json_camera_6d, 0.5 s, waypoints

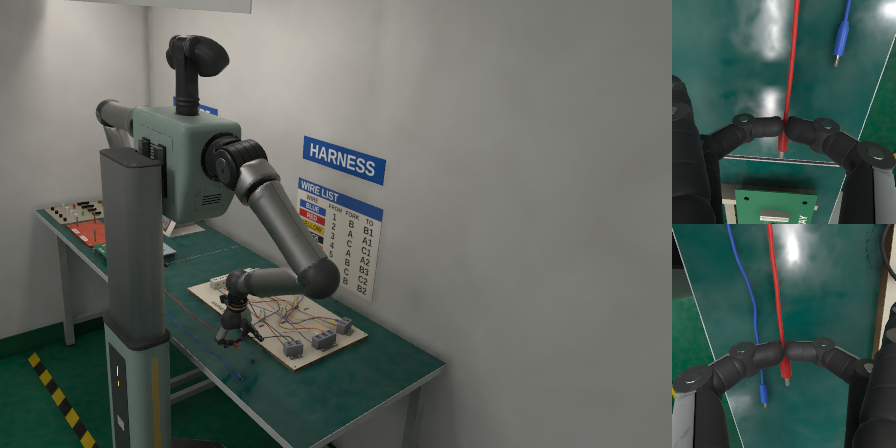R -315 368 1615, -17 86 48, 75 -20 63, 0, tips 0 -9 128, 23 89 140, 0 8 130, -23 88 141. L -747 173 2041, 0 95 30, -72 21 -66, 0, tips 0 10 128, 23 -86 142, 0 -8 130, -23 -86 141. Base. Camera 977, 9 -94 -34
{"right": {"position": [-0.315, 0.368, 1.615], "rotation": [-0.639, -0.470, 0.609, 0.750, -0.205, 0.629], "gripper": 0.000, "thumb": [0.000, -0.009, 0.128], "index": [0.023, 0.089, 0.140], "middle": [0.000, 0.008, 0.130], "ring": [-0.023, 0.088, 0.141]}, "left": {"position": [-0.747, 0.173, 2.041], "rotation": [0.689, 0.214, -0.692, -0.725, 0.207, -0.657], "gripper": 0.000, "thumb": [0.000, 0.010, 0.128], "index": [0.023, -0.086, 0.142], "middle": [0.000, -0.008, 0.130], "ring": [-0.023, -0.086, 0.141]}, "base": [0.000, 0.000, 0.000]}

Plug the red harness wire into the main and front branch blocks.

{"right": {"position": [-0.229, 0.323, 1.606], "rotation": [-0.603, -0.591, 0.537, 0.766, -0.238, 0.598], "gripper": 0.000, "thumb": [0.000, -0.003, 0.125], "index": [0.023, 0.092, 0.138], "middle": [0.000, -0.001, 0.125], "ring": [-0.023, 0.096, 0.135]}, "left": {"position": [-0.662, 0.130, 2.026], "rotation": [0.689, 0.121, -0.715, -0.718, 0.248, -0.650], "gripper": 0.000, "thumb": [0.000, 0.001, 0.124], "index": [0.023, -0.088, 0.141], "middle": [0.000, 0.006, 0.121], "ring": [-0.023, -0.080, 0.145]}, "base": [0.000, 0.000, 0.000]}
